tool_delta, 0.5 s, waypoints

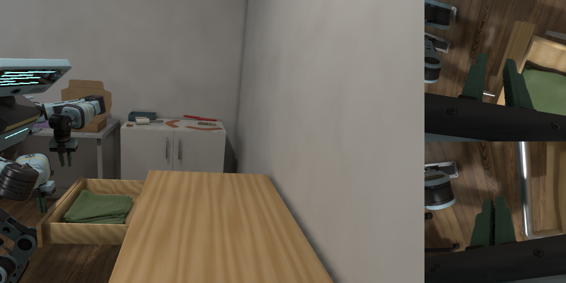R -668 670 1224, 6 100 7, 99 -6 11, 3. L -648 532 1416, -1 98 19, 99 -1 13, 21. Base. Camera 1370, 2 26 97, 100 -6 0

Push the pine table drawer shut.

R500506501497500500504 L500500500
